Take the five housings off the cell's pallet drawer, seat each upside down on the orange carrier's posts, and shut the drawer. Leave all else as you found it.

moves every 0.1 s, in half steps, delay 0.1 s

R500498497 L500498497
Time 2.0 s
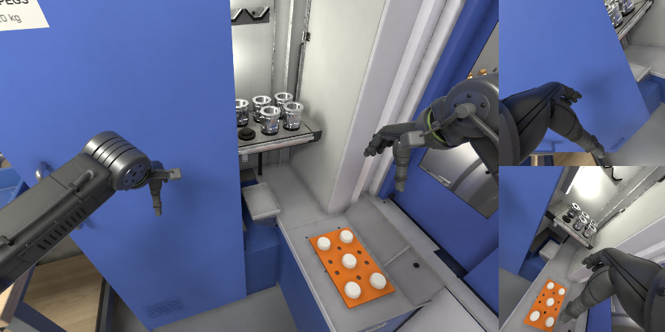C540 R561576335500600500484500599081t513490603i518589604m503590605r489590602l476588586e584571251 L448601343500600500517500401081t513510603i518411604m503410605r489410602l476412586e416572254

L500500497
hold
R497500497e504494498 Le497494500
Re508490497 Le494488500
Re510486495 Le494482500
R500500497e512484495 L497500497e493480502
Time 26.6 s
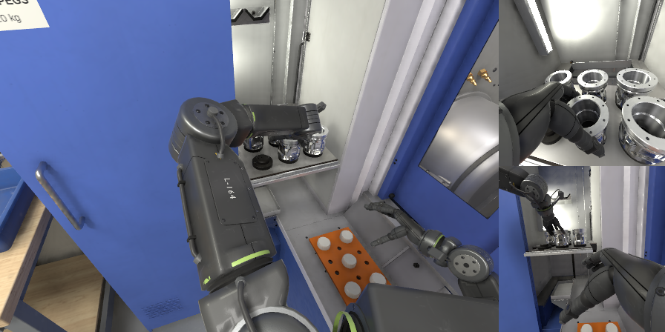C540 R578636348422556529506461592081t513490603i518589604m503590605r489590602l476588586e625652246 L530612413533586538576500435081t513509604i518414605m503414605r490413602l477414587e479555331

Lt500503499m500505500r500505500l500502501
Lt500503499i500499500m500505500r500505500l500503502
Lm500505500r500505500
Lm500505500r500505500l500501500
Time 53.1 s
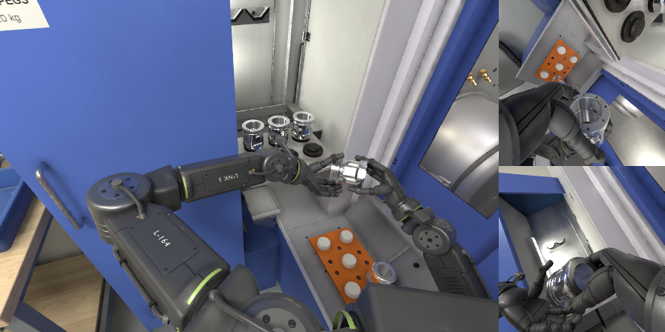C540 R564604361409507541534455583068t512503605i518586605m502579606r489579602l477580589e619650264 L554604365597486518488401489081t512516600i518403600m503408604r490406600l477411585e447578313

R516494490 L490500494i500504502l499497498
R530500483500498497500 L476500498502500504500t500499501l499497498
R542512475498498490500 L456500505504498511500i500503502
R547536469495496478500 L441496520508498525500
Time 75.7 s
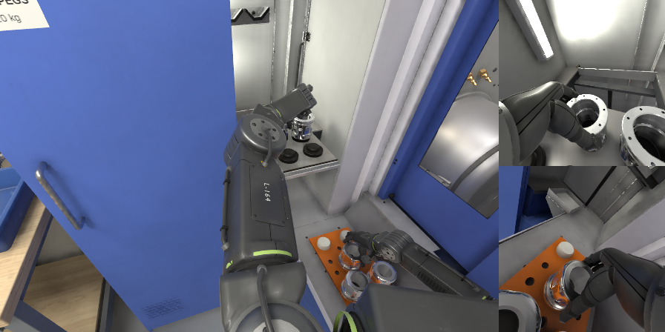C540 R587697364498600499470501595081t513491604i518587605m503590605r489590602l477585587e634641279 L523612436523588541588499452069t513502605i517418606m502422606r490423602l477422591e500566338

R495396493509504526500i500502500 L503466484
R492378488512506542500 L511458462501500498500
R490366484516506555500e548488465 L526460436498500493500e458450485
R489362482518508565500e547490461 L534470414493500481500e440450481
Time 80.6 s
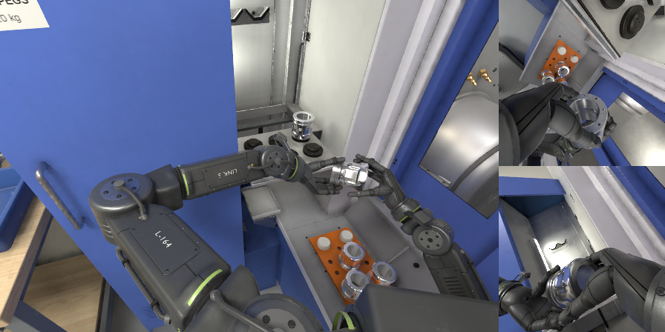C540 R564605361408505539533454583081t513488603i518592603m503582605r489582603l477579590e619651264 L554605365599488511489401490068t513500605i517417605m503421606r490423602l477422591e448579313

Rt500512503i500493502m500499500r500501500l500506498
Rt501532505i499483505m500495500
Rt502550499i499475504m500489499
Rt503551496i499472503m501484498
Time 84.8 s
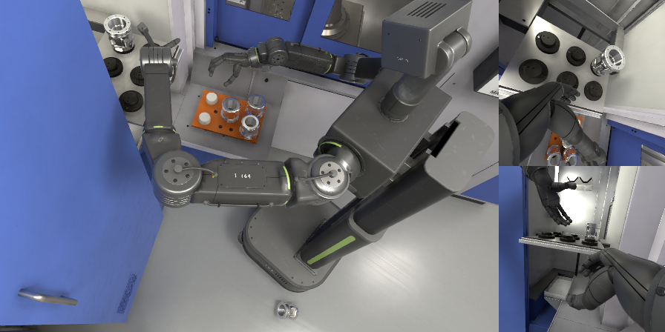C565 R503741434448571452415461535044t512511604i518568606m503568605r490568602l476570592e619737450 L464703425536540584567426506081t513515601i518406601m503406603r490405600l476407582e484669316

hold
hold
hold
hold
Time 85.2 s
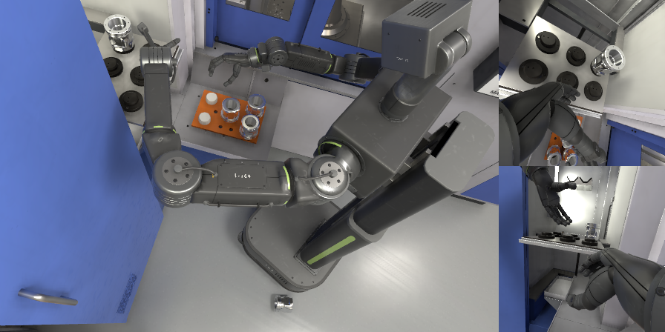C565 R503741434448571452415461535044t512511604i518568606m503568605r490568602l476570592e619737450 L464703425536540584567426506081t513515601i518406601m503406603r490405600l476407582e484669316

hold
hold
hold
hold
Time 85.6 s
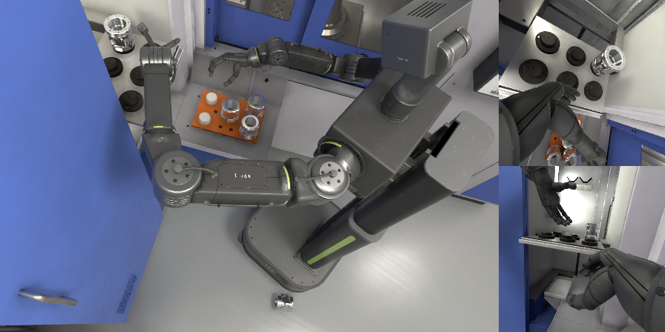C565 R503741434448571452415461535044t512511604i518568606m503568605r490568602l476570592e619737450 L464703425536540584567426506081t513515601i518406601m503406603r490405600l476407582e484669316

hold
hold
hold
hold
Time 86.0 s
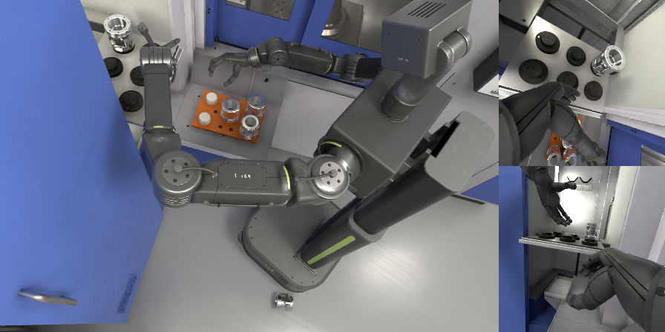C565 R503741434448571452415461535044t512511604i518568606m503568605r490568602l476570592e619737450 L464703425536540584567426506081t513515601i518406601m503406603r490405600l476407582e484669316

hold
hold
R511504498507500495500t500494500i500505500m500505500r500505500l501505500
R521510497514500490500t500489500i500511500m500511500r500511500l500510498
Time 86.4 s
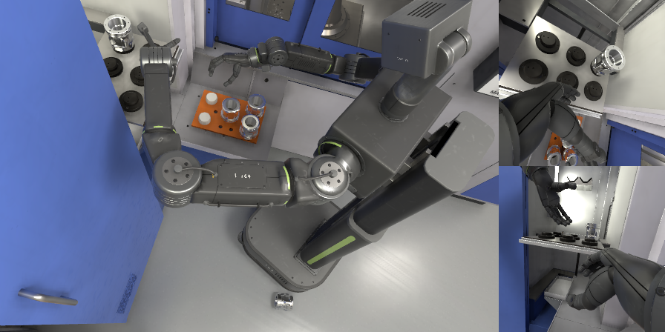C565 R503741434448571453415461535044t512511604i518568606m503568605r490568602l476570592e619737450 L464703425536540584567426506081t513515601i518406601m503406603r490405600l476407582e484669316

R539522494525500482500t500484500i500515500m500516500r500514500l500512496
R556532493537500473500t500483499i500514499m500517500r500514500l500510496
R568540491548500465500i500510499l500507496
R574544492553500462500i500506499r500507500l500506497
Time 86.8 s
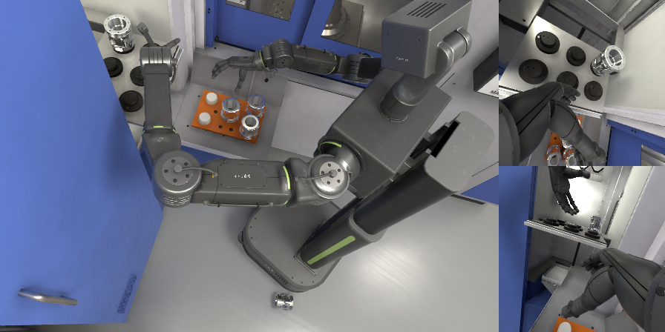C565 R510746433457584466410466529080t512493604i518585605m503586606r489585602l477583588e621737451 L464703425536540584567426506081t513515601i518406601m503406603r490405600l476407582e484669316

R572544491553500462500r500504500
R568542493548500465500
R554532494539500472500
R539522496528500478500
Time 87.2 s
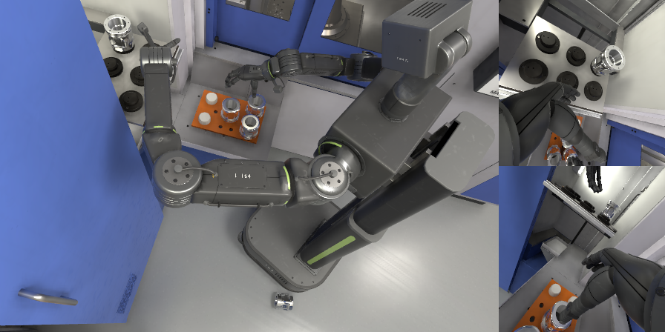C565 R523754432477597494404479521081t512490603i518588605m503589605r489590602l476588586e625736452 L464703425536540584567426506081t513515601i518406601m503406603r490405600l476407582e484669316

R523512498
hold
hold
hold
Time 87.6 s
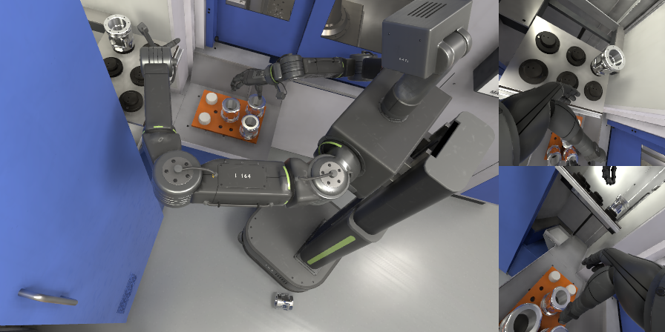C565 R527756432484599503403484519081t512490603i518588605m503589605r489590602l476588586e625736452 L464703425536540584567426506081t513515601i518406601m503406603r490405600l476407582e484669316

L515504484499500494500
L528512466496500487500
L549524437494500477500
L566532413491500466500
L579540395490502458500
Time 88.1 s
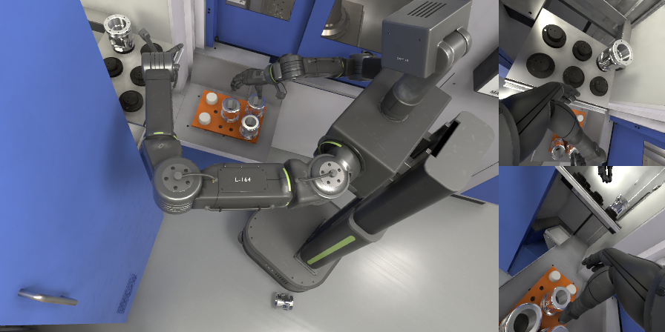C565 R527757432485599503403484519081t512490603i518588605m503589605r489590602l476588586e625736452 L468706420539539584562422508081t513515601i518406601m503406603r490405600l476407582e485670311

L587544386489502456500
L587546386489502456500
L584544394489502456500
L568534414492502464500
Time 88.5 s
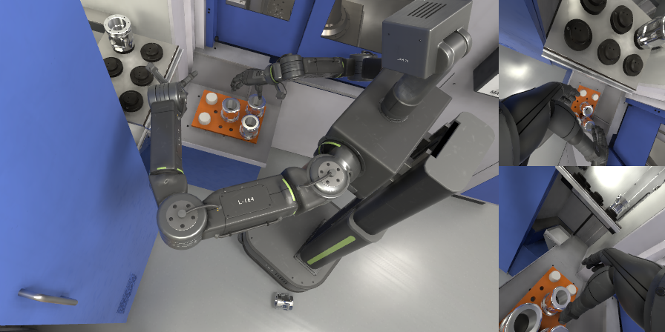C565 R527756432485599503403484519081t512490603i518588605m503589605r489590602l476588586e625736452 L482713401547533582540409513081t513515601i518406601m503406603r490405600l476407582e489675294

L550524439494502475500
L530512466496502485500
hold
hold
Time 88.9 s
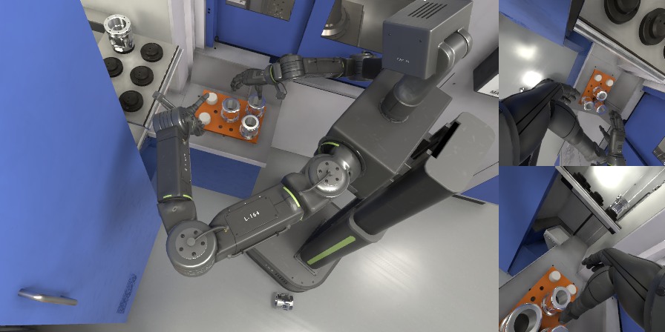C565 R527756432485599503403484519081t512490603i518588605m503589605r489590602l476588586e625736452 L492718388553527581524404516081t513515601i518406601m503406603r490405600l476407582e494677284

L502500498
hold
R502498498 L505500497
R500488500495500505500 L509510491494500497500
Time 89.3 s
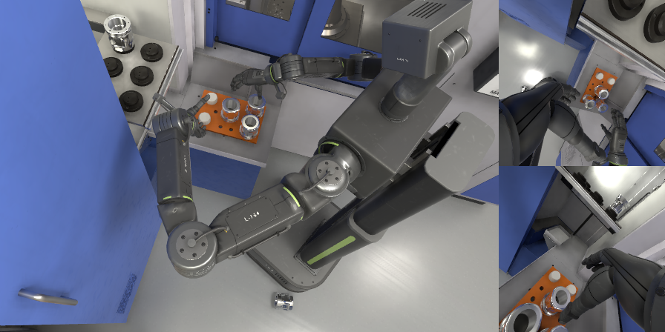C565 R527756432485599503403484519081t512490603i518588605m503589605r489590602l476588586e625736452 L492718388553527580523404517081t513515601i518406601m503406603r490405600l476407582e494678283

R500476502486502512500 L519524481489498494500
R497454504474504524500 L534548463478494486500
R495438503460504534500 L549568447469492481500
R491424505453504541500 L554576440465492480500
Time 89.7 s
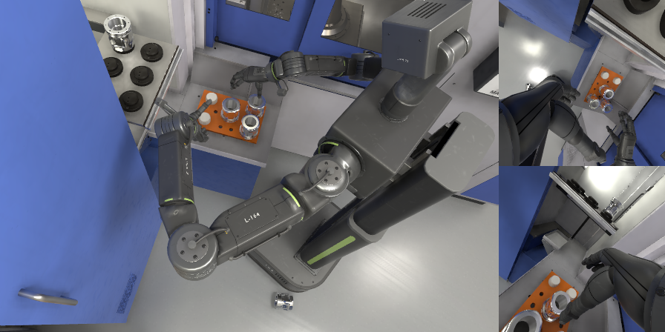C565 R526753432478598496404480521081t512490603i518588605m503589605r489590602l476588586e627736453 L495722384553530579519405523081t513515601i518406601m503406603r490405600l476407582e495678282

R491418507448504546500 L549570445467492481500e506504489
R489416506446506548500 L537550461476494486500
R489416504444506548500 L522530477485496492500
R489416504444506548500 L512514488
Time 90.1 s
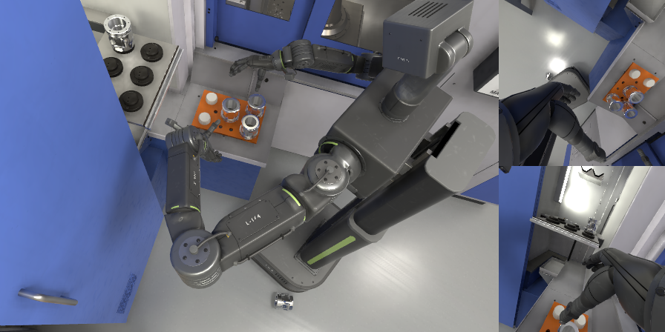C565 R523738432454583469413463532081t512490603i518588605m503589605r489590602l476588586e634736452 L503735375553538575506409542081t513515601i518406601m503406603r490405600l476407582e497679280

R489416504446506548500
R487418504446506548500
R488420502446506548500
R488422500446506548500
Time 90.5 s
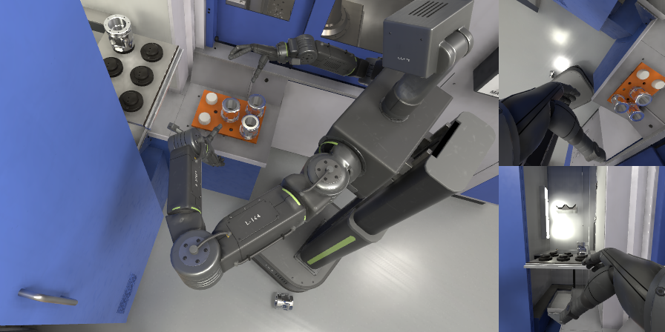C565 R520723433433553448426454549081t512490603i518588605m503589605r489590602l476588586e637739448 L504737373553540575505410544081t513515601i518406601m503406603r490405600l476407582e497680279

R488426500448506544500
R490442500460506536500
R494458499472504526500
R498478500
